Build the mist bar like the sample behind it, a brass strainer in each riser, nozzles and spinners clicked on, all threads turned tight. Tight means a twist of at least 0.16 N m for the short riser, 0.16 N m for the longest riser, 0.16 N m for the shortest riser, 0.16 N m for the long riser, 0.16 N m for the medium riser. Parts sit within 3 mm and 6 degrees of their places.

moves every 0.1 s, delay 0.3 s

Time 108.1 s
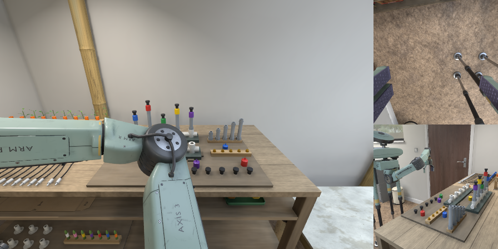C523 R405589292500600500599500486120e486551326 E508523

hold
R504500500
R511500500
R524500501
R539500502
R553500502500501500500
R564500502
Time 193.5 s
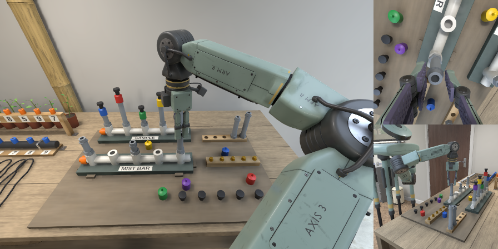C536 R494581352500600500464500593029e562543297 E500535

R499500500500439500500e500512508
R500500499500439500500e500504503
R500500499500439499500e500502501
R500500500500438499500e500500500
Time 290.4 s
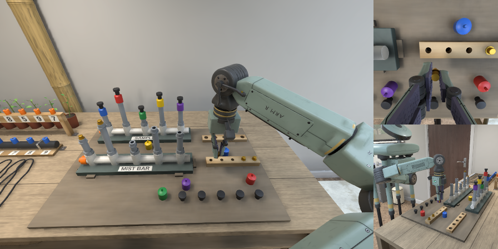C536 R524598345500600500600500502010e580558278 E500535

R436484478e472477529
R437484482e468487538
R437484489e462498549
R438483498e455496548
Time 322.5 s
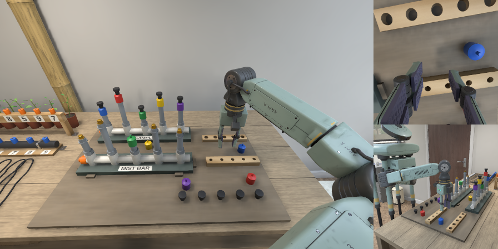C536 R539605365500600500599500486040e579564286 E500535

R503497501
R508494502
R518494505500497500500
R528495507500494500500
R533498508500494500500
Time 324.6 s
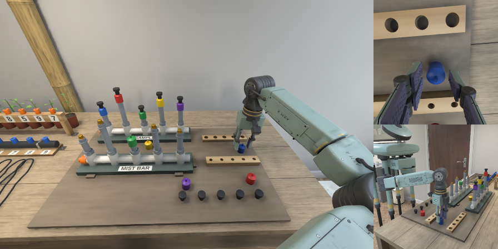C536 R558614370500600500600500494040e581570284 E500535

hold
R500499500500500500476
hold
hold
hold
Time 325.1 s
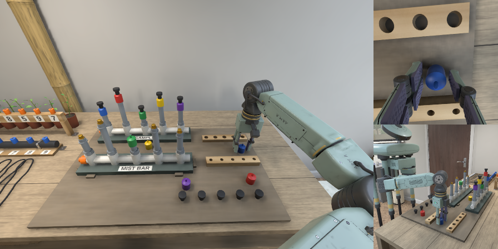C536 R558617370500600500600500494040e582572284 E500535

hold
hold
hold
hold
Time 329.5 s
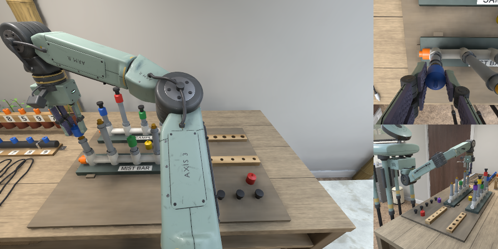C536 R412577350500600500600500503027e495543326 E500535

R500509500
R500511501
R500510501
R500509500
R500508500
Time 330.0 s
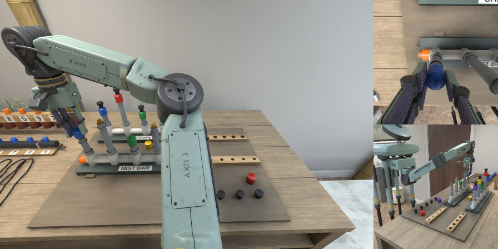C536 R412580350500600500600500503027e496543326 E500535

R500509500
R500511500
R500512500
R500513500
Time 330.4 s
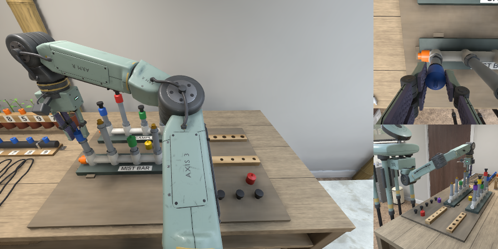C536 R412582350500600500600500503027e496545327 E500535

R500516500
R500518501
R500518501e502503502
Re501502501
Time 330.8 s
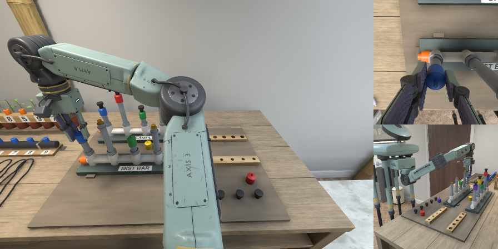C536 R412584350499600501600501503027e497545328 E500535

hold
hold
R500508500
R500503500
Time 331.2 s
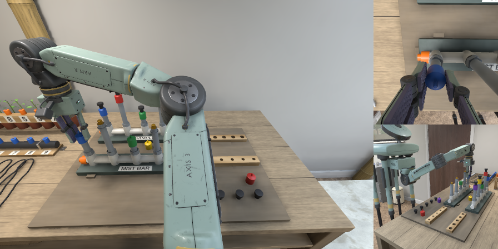C536 R412585350499600501600501503027e497545328 E500535

R500500500
R500498500
hold
hold
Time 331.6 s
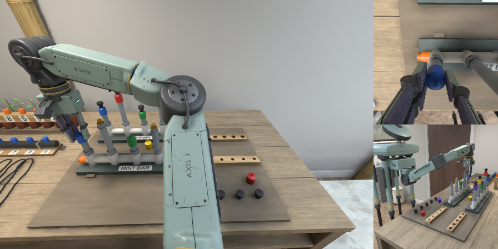C536 R412584350500600501600500503027e497545327 E500535

R500500500500500500500
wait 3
R500500500500500500513
hold
hold
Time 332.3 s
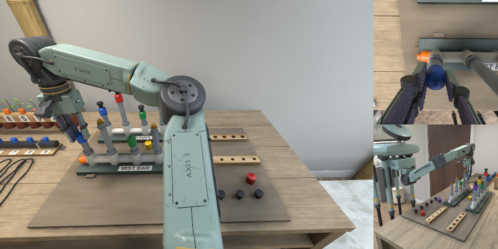C536 R412584350500600500600500503027e497545327 E500535

hold
hold
hold
R500497500
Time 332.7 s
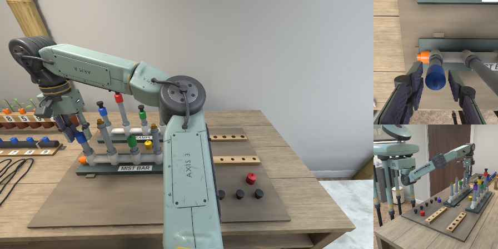C536 R412584350500600500600500503040e497545327 E500535

R500491500
R500482499
R500471499
R503467495
R510473485
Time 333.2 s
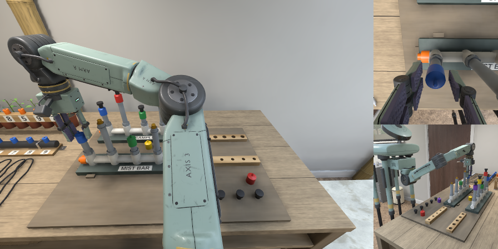C536 R412583350500600500600500503040e497544327 E500535

R519485475500501499500e519498499
R530499467e534506503
R538511466500502500500
R548519471
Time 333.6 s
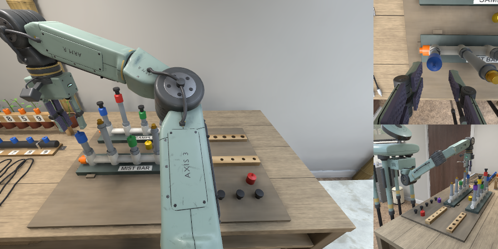C536 R414571347500600500600500503040e496539324 E500535

R556523479499502500500
R560525486498502500500
R561525491498502500500
R562526494499502499500e561516479
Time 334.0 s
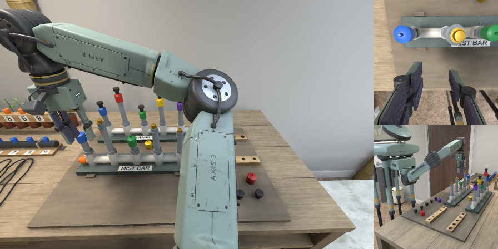C536 R429574334500600501600500501040e514541324 E500535

R562526496499503499500e560515473
R562526497
R562526497499502500500e555527469
R561526498e552517458
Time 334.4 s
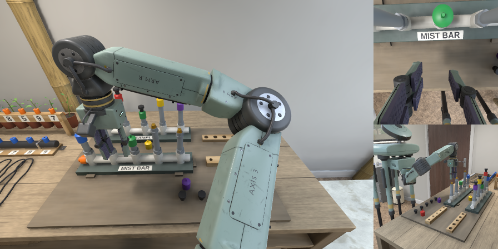C536 R454584329499600501600501498040e540549319 E500535

R557524498500501499500e546505450
R550522498500501499500e537508456
R541519498e527512466
R531515499e519505471
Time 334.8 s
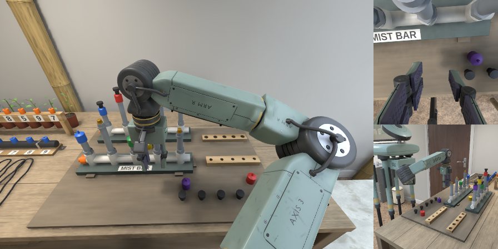C536 R479594328499600500600501495040e564557304 E500535

R519511499e510495477
R509509500e504495488
R503507500
hold
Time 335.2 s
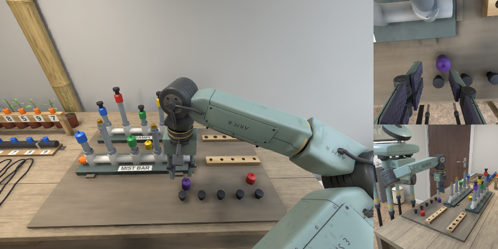C536 R497602328499600500600501494040e577561288 E500535

hold
hold
R500506500
R500513501
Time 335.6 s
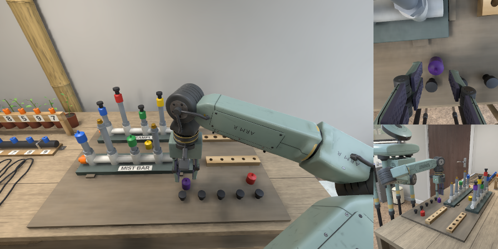C536 R499605328500600500600500494040e578560285 E500535

R500521500
R500524500
R500520500
R501512500
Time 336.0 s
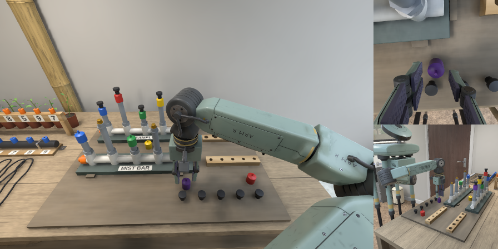C536 R499610328500600500600500494040e578562286 E500535

R501506500
R500502500
hold
R500499500500500500476
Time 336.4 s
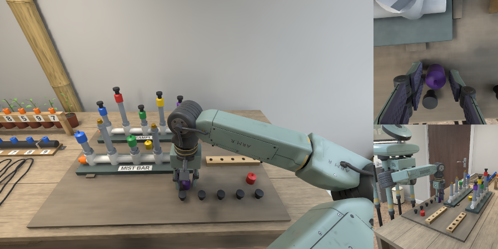C536 R500616328500600500600500494040e579565286 E500535

R500500500
R500500500
hold
hold
hold
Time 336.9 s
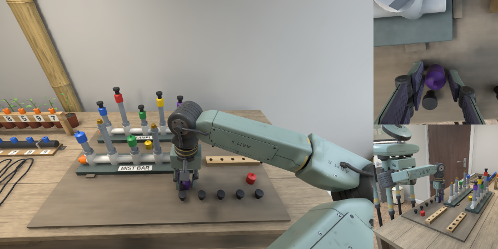C536 R500616328500600500600500494034e579565286 E500535

hold
hold
hold
hold
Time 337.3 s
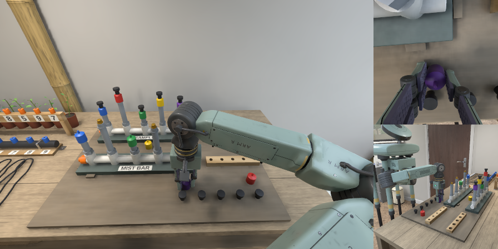C536 R500616328500600500600500494027e579565286 E500535

R500494500
R500486500
R500474500
R500462501
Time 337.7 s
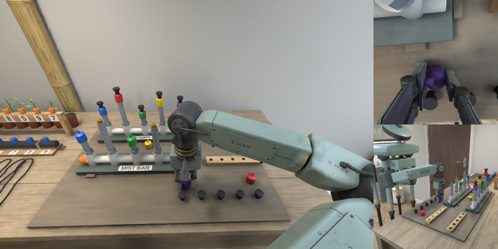C536 R500616328500600500600500494027e579565286 E500535

R499450503500498500500
R499441505500497499500e488472503
R498437510499496499500e484469506
R496438515499496500500e480470510
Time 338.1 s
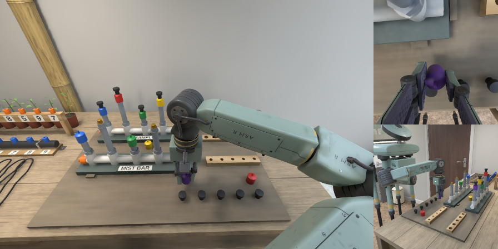C536 R500603328500600500600500494027e577559285 E500535

R494448524500497500500
R493459532500497500500
R491475538
R491487540
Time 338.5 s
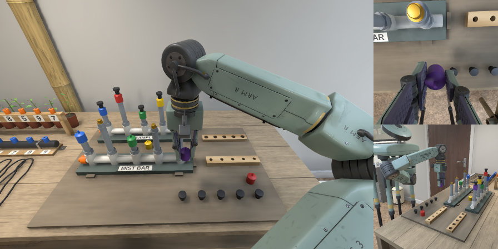C536 R499581332500600500600500499027e572549288 E500535

R493500532501499499500
R495507522
R498509511
R500508504
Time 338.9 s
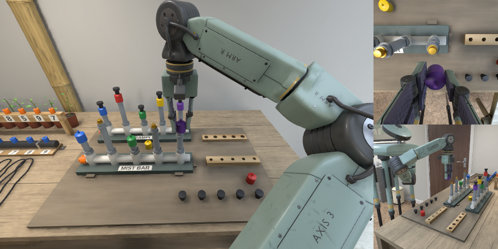C536 R495568348500600499600500502027e561544299 E500535

hold
R500502500
hold
hold
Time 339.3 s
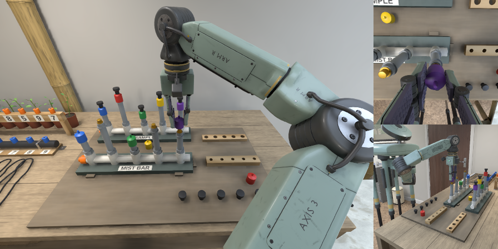C536 R494571352500600500600500503027e560545301 E500535

R500505500
R500509500e503501498
R500512500
R500511500
R500510500
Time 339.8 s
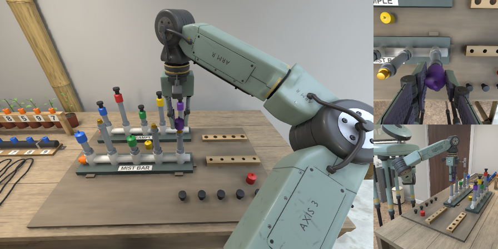C536 R494572352500600500600500503027e560545301 E500535

R500508500
R500508500
R500510500
R500510500
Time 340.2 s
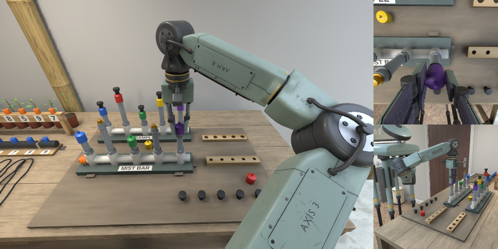C536 R494577352500600500600500503027e562547300 E500535

R500513500
R500515500
R500514500
R500514500
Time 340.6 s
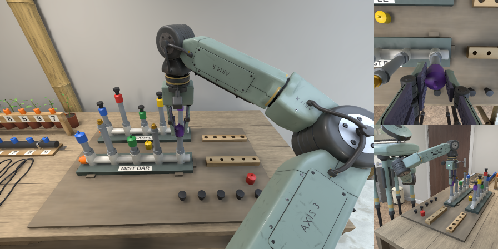C536 R494579352500600501600500503027e562548301 E500535

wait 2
R500508500
R500503500
R500500500
R500498500
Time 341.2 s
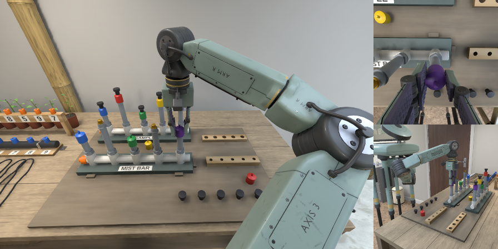C536 R494580352500600501600500503027e562549301 E500535

hold
hold
R500500500
hold
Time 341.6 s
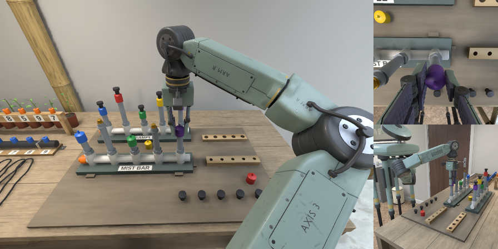C536 R494579352500600500600500503027e562548300 E500535

hold
hold
R500500500500500500513
hold
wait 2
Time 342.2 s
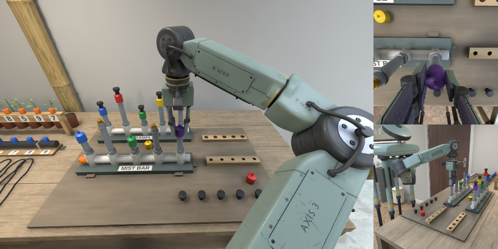C536 R494579352500600500600500503029e562548301 E500535

R500497500
R500490500
R499480500
R499469501
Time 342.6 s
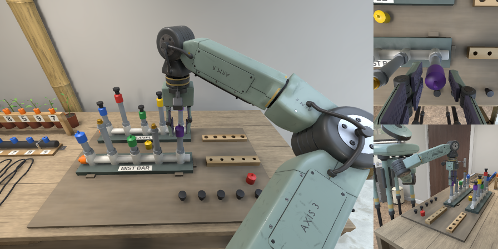C536 R494579352500600500600500503040e562548301 E500535

R496466507
R489476519500498500500
R480490532500496500500
R470508542500494500500
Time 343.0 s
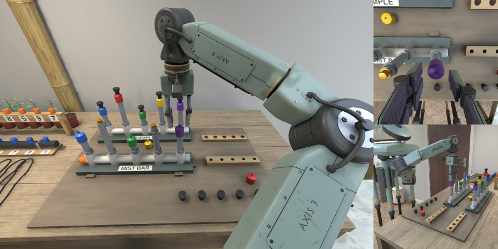C536 R494569352500600500600500503040e560545301 E500535

R461521541500492500500
R450530534501490500500
R446537523501490500500
R450546512501490500500
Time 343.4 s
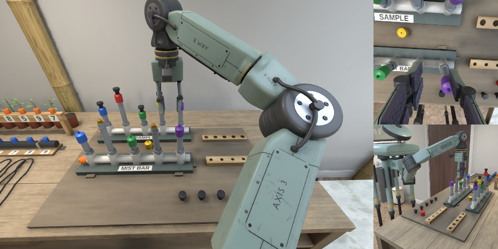C536 R482569368500600499599500511040e544544313 E500535

R460553507501491500500e483521518
R474555504501493500500
R486550502501496501500
R493540500
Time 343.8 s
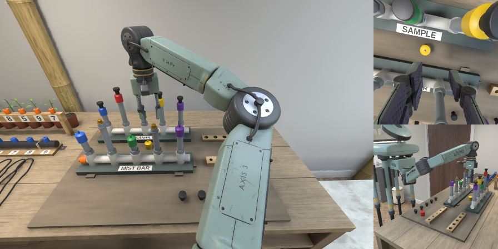C536 R464583374501600499597500523040e534549322 E500535

R498527500
R499517499
R500510500500500500500
hold
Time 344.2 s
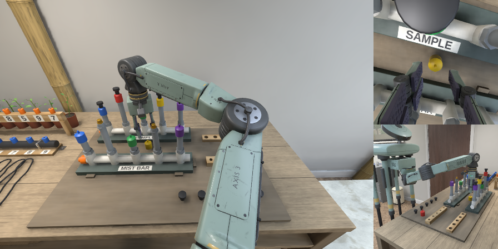C536 R458602375500600500596500528040e532557326 E500535

hold
hold
R501507500
R501514500
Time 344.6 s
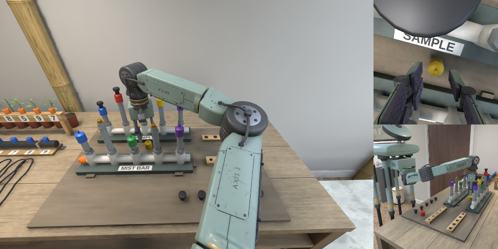C536 R458605375500600500596500528040e533560327 E500535

R501521500
R500523500
R500520500
R500514499
R500506500
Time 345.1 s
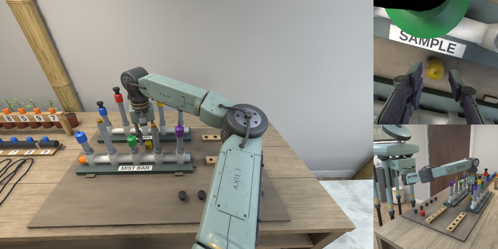C536 R458610375500600500596500528040e534562327 E500535

hold
hold
R500500500500500500476
hold
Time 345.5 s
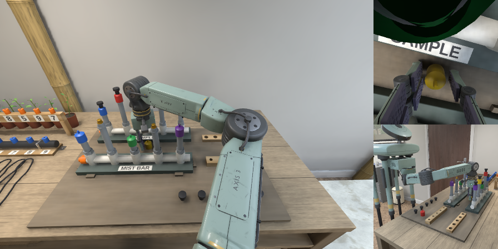C536 R459616375500600500596500528040e535565328 E500535

hold
hold
hold
hold
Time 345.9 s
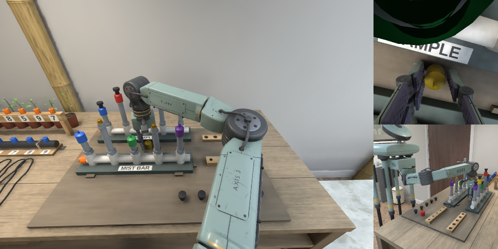C536 R459616375500600500596500528032e535565328 E500535

hold
hold
hold
hold
